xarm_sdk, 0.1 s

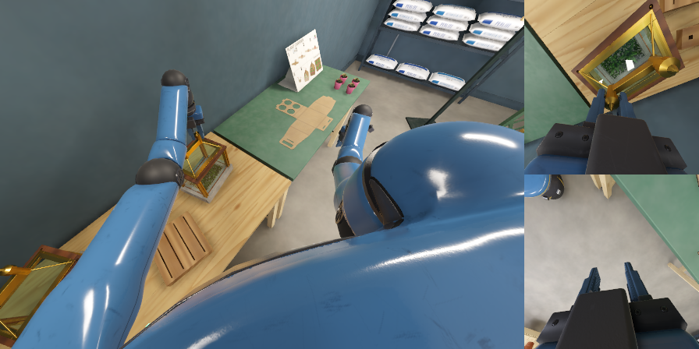R 442 -690 104, 0 0 -100, 98 -20 0, 46. L 689 -41 283, 0 0 -100, 22 98 0, 26. Base. Camera 92 -32 816, 48 -25 -84, -46 -89 0
right.set_servo_cartesian([442.4, -690.1, 103.7, 179.9, 0.0, 78.4])
right.set_gripper_position(419)
left.set_servo_cartesian([689.3, -41.0, 283.0, 179.9, -0.1, 167.5])
left.set_gripper_position(231)
base.move(0.0, 0.0, 0.0)

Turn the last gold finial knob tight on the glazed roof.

right.set_servo_cartesian([442.6, -690.0, 103.7, 179.9, 0.1, 78.4])
left.set_servo_cartesian([689.2, -39.9, 282.5, 179.9, -0.1, 169.5])
left.set_gripper_position(394)
base.move(0.1, 0.1, 0.0)
